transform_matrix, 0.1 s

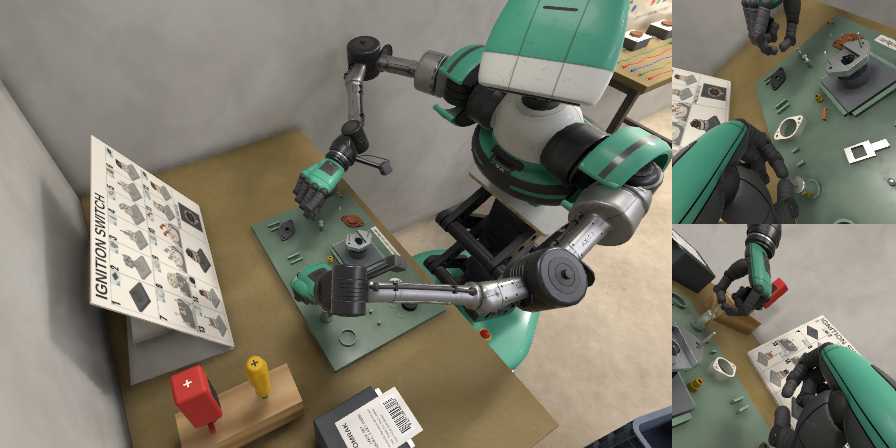R 599 -120 89, 59 14 -79, 65 50 57, 2, tips 17 34 107, 19 59 108, 6 44 74, -10 40 66, -21 39 60. L 669 79 71, 1 0 -100, -1 100 0, 0, tips 18 -37 106, 19 -53 108, 7 -44 66, -10 -40 59, -21 -40 53. Base. Camera 851 440 745, -34 -58 -74, -87 50 0
right matrix: -0.479 0.646 0.595 0.599 0.852 0.504 0.140 -0.120 -0.209 0.574 -0.792 0.089; gripper: 0.002; thumb: 0.017 0.034 0.107; index: 0.019 0.059 0.108; middle: 0.006 0.044 0.074; ring: -0.010 0.040 0.066; little: -0.021 0.039 0.060
left matrix: -1.000 -0.012 0.008 0.669 -0.012 1.000 0.004 0.079 -0.008 0.004 -1.000 0.071; gripper: 0.000; thumb: 0.018 -0.037 0.106; index: 0.019 -0.053 0.108; middle: 0.007 -0.044 0.066; ring: -0.010 -0.040 0.059; little: -0.021 -0.040 0.053
base: 0.000 0.000 0.000

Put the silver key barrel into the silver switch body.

right matrix: -0.479 0.645 0.595 0.599 0.852 0.504 0.140 -0.120 -0.209 0.574 -0.792 0.090; gripper: 0.003; thumb: 0.017 0.034 0.106; index: 0.018 0.059 0.108; middle: 0.006 0.044 0.075; little: -0.021 0.039 0.059
left matrix: -1.000 -0.013 0.012 0.668 -0.013 1.000 0.002 0.079 -0.012 0.002 -1.000 0.078; thumb: 0.019 -0.043 0.103; index: 0.020 -0.047 0.104; middle: 0.007 -0.044 0.064; ring: -0.010 -0.041 0.057; little: -0.021 -0.041 0.052
